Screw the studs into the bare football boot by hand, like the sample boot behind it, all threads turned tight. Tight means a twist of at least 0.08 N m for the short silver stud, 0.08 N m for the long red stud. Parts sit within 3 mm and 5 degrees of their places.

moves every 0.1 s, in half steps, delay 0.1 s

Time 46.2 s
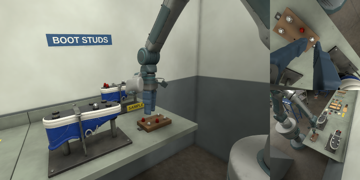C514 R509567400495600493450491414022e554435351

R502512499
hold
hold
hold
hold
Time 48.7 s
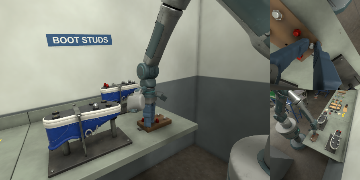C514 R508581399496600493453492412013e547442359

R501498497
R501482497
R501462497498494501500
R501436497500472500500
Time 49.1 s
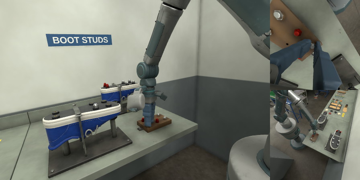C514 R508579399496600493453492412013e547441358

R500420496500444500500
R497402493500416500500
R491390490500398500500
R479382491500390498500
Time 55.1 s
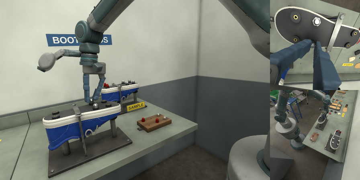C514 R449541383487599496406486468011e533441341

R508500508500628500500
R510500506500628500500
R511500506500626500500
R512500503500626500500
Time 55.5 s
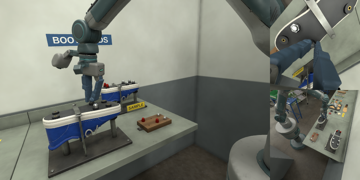C514 R449541384488599508417485553011e534439338

R514500502500628500500
R513500500500628500500
R514500498498618499500
R511500499498576500500
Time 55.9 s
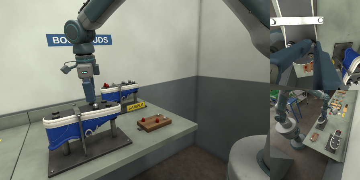C514 R451541385498599515489485598011e532440337

R506500498500532498500
hold
hold
R504500498500500500509
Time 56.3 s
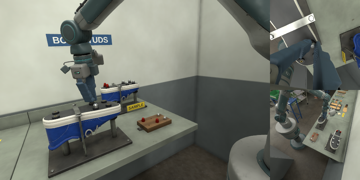C514 R452541385502599515512485598011e530442337

hold
hold
hold
R504498498500496500500
R502494500500480500500
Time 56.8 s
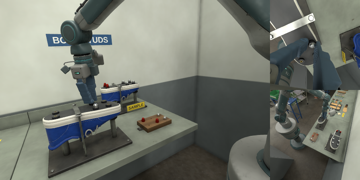C514 R452541385502599515513485598020e530442337

R498488504502458500500
R494484502504422502500
R492486500506394502500
R493492494505380503500
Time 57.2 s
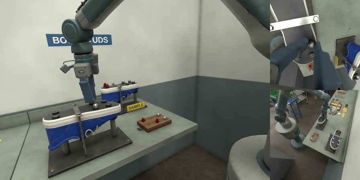C514 R451540386498599517483483597020e532440337

R493494495505380504500
R496498492505382506500
R498496491504384507500
R499496489502386508500
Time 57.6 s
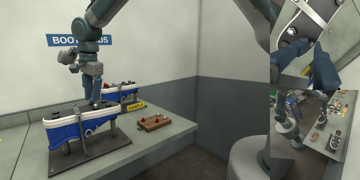C514 R449539385483598512417479551020e537437336

R501498489498390507500
R503498488497388506500
R505498488497384506500
R507498490496380507500
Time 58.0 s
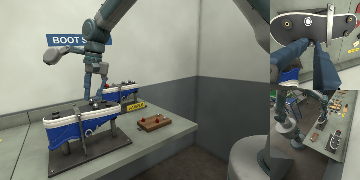C514 R449539382476597495406475477020e538438340

R510498490494378506500
R514498491493376505500
R514498492494374502500
R515498495496374500500
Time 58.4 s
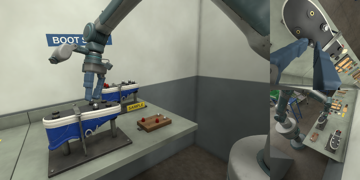C514 R450539380486596474457471415020e533444347

R516500499498374498500
R516498501498374498500
R515498504501374498500
R514498508501376498500
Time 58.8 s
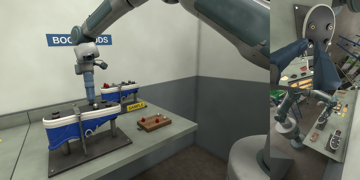C514 R453539380513595471539468414020e522454350

R512498510501376498500
R508500511502374499500
R505500511502374499500
R504504511502386500500
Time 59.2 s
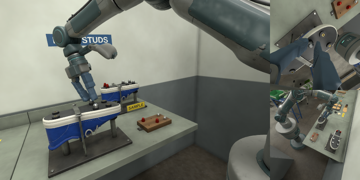C514 R454539382531595491591468476020e517457346

R502508508502414500500
R501510506502446500500
R501506503502474501500
R502500501
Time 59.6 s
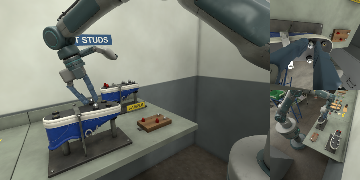C514 R454541384530594512588467535020e518453340

hold
hold
R503498499500502500489
hold
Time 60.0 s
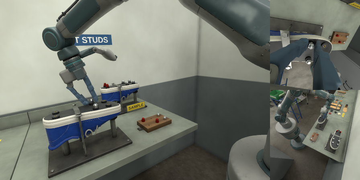C514 R454541384530594513587467538020e518452339

hold
hold
hold
hold
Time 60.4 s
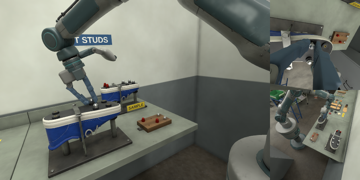C514 R454542384530594513587467537015e518453340

R505494498500518500494
R505494494500564500500
R504494491500606500500
R503496489500624500500
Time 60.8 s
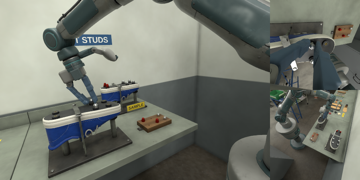C514 R454542383533594504594467512015e517454341

R501496490500628502500
R499496490500628502500
R497496493500628500500
R496496493500626500500
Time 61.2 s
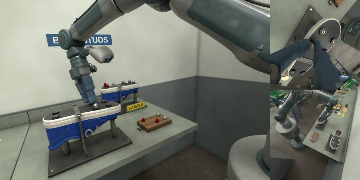C514 R453542381523595478568469434015e518457349

R496496496500628500500
R494496499500628500500
R494496500498628499500
R496496504498628500500
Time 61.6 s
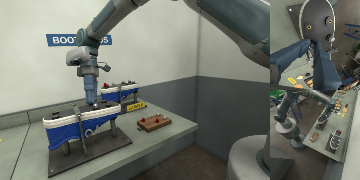C514 R451542380497595469492469405015e526450350

R497496505500628500500
R498496507499626498500
R500496507499624498500
R502496507499620501500
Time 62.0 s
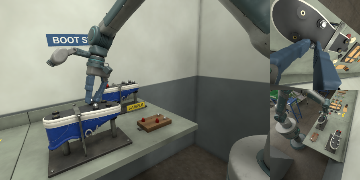C514 R449542381474595483422469447015e536441345

R505496508499612502500
R506496506498602499500
R507496505498596500500
R508496506500592500500
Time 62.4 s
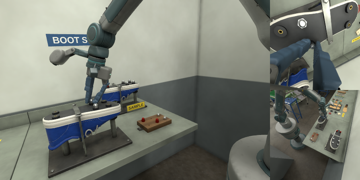C514 R448542384469595506407468516015e541435338

R509496504500590500500
R510496503498590501500
R511496503498594501500
R511496501498600501500
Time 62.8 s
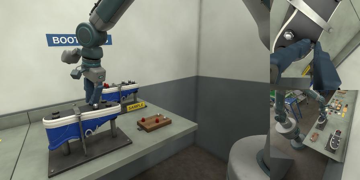C514 R449542385478595524435467568015e539435333

R513496501500598500510
R510496499502564501505
R505496498499526502500
hold
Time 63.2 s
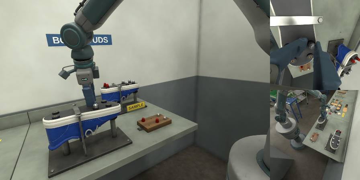C514 R451541386494594533480466592020e533438332

hold
hold
R501492498500482500500
R498486499500458500500
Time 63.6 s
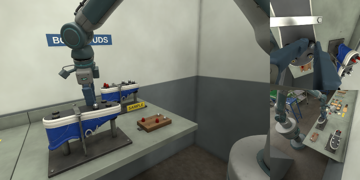C514 R451541386493594532480467592020e533438332

R496484499500430500500
R496488498500412500500
R496492495500404500500
R495494493500406500500
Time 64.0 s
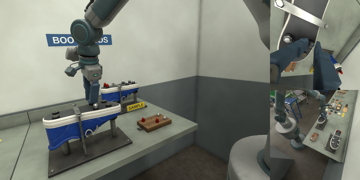C514 R449539385479595525437467570020e538435332

R497496490498406501500
R498496489498406501500
R501498491498404501500
R502498489500398500500
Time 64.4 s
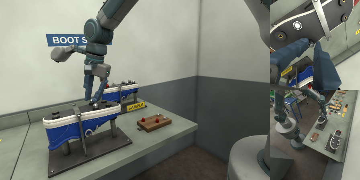C514 R448539383469595507407468516020e541434336

R504498488500392500500
R506498489498388500500
R509498488498386499500
R511498490498384499500
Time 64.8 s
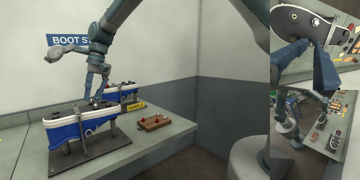C514 R449539381474595483421469447020e538438342

R514498491499384501500
R515498494498384501500
R515498496499384498500
R514498497500384498500
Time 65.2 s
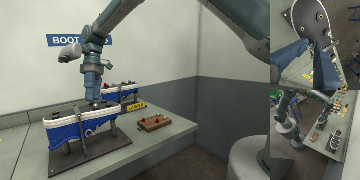C514 R451539380494595469485468406020e530446349

R514500500500384498500
R516498503500384498500
R515498506501386498500
R511498508501386498500
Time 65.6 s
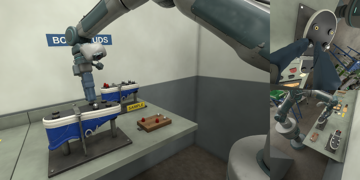C514 R453539380520595475558468425020e521455350

R509498510500384500500
R508496509500384500500
R506496513502384499500
R502498512502384500500
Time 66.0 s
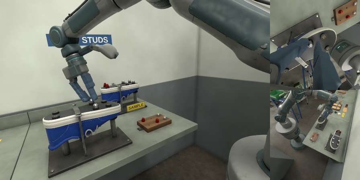C514 R455539383532595497594468491020e517456345

R499502512502386500500
R497506510502404501500
R498510504502430501500
R499508502502460501500
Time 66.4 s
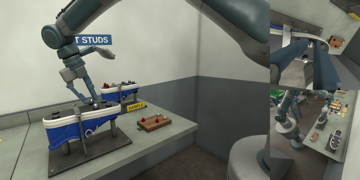C514 R454540385527594520575467557020e520450338

R501502501
hold
R503498500500500500500
hold
hold
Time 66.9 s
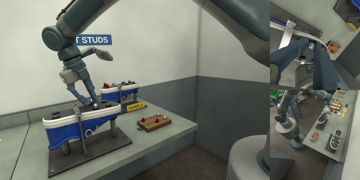C514 R453541385524594523568467565020e521449336

R504498499500500500489
hold
hold
R503496500
R504496502499502501500
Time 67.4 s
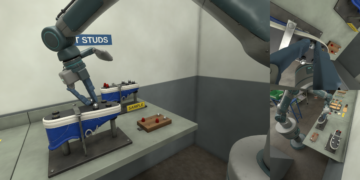C514 R453542385524594523568467565015e521449336

R504496499500536503500
R506496495501584501504
R505496491500618500500
R504496491500626500500
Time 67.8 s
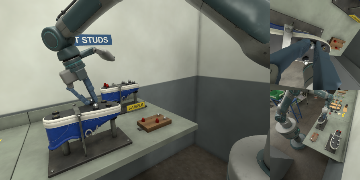C514 R454542384528595516583467545015e519452339

R503496491502628501500
R501496492502628500500
R499498492500628500500
R498498494500626500500
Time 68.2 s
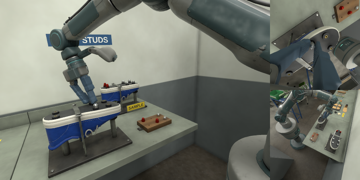C514 R454542382530595488587468464015e516458347

R497498495500626500500
R496498496500628500500
R496498499500628500500
R496496500500628500500
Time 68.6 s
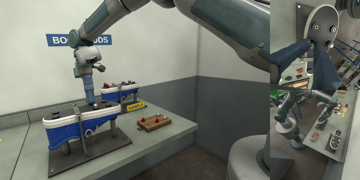C514 R452542380509595470528468409015e523454351

R496496501500628498500
R496496504500628498500
R497496505500628500500
R500496507500626500500
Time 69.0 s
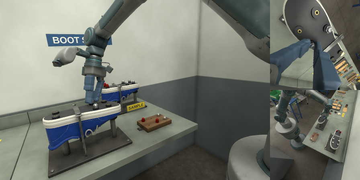C514 R449542381482595474446469422015e533444347

R501496507499620499500
R503496507498610499500
R504496506499602502500
R505496505500596502500
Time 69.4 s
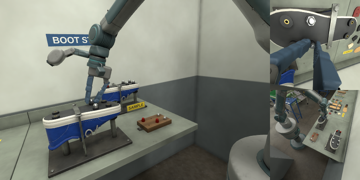C514 R448542383469595497406469488015e540437340

R506496504500594502500
R509496503498592500500
R509496501498592501500
R510496502498594501500
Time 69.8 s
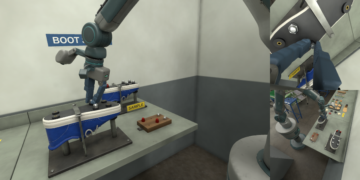C514 R449542385473595518419468548015e540435334

R510498500500598500500
R510498501500604500500
R510496500499590502510
R505496498499552502505
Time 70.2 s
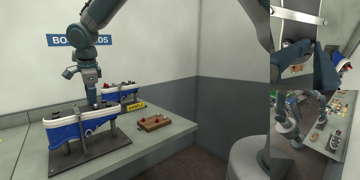C514 R451542386490594531468467589015e534437332

hold
hold
hold
hold
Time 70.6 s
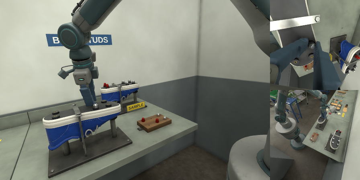C514 R451542386497594533489467594020e532439332

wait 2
R500492500500480500500
R498486500500458500500
R496484499500432500500
R494488498499412502500
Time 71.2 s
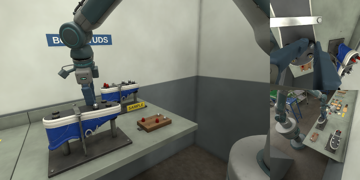C514 R450541386493594532476467591020e534438332

R495492496499404502500
R495494494499404502500
R497496492500406500500
R497496492500406500500
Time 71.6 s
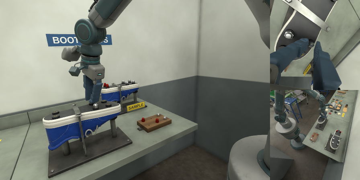C514 R449539385476595521426468559020e540434333

R499496489498406501500
R501498489498404501500
R503498490498396500500
R505498488500388500500
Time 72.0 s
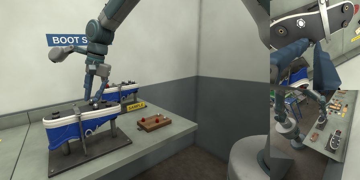C514 R448539383468595501405468501020e541435338

R507498487500382502500
R510500487498378499500
R514498491498374499500
R515498493499372498500
